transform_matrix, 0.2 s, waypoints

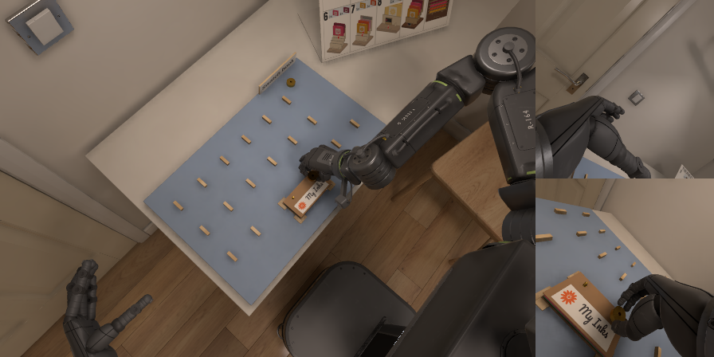R 442 -132 55, 0 0 -100, 99 11 0, 22, tips 12 22 104, 20 57 105, 5 56 105, -8 36 47, -18 35 43. L 506 291 340, 25 -97 1, -97 -25 1, 81, tips 13 10 103, 18 -89 104, 3 -89 105, -11 -90 102, -24 -88 86. Camera 342 179 868, 20 -26 -94, -74 -67 3
right matrix: -0.106 0.994 -0.003 0.442 0.994 0.106 -0.003 -0.132 -0.003 -0.003 -1.000 0.055; gripper: 0.022; thumb: 0.012 0.022 0.104; index: 0.020 0.057 0.105; middle: 0.005 0.056 0.105; ring: -0.008 0.036 0.047; little: -0.018 0.035 0.043
left matrix: 0.004 -0.967 0.254 0.506 0.011 -0.254 -0.967 0.291 1.000 0.006 0.009 0.340; gripper: 0.081; thumb: 0.013 0.010 0.103; index: 0.018 -0.089 0.104; middle: 0.003 -0.089 0.105; ring: -0.011 -0.090 0.102; little: -0.024 -0.088 0.086

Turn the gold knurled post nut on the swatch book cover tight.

right matrix: -0.614 0.789 -0.002 0.443 0.789 0.614 -0.005 -0.132 -0.003 -0.005 -1.000 0.056; gripper: 0.031; thumb: 0.012 0.017 0.104; index: 0.020 0.061 0.105; middle: 0.005 0.062 0.105; ring: -0.008 0.035 0.050; little: -0.018 0.034 0.044
left matrix: 0.002 -0.967 0.254 0.505 0.010 -0.254 -0.967 0.290 1.000 0.005 0.009 0.340
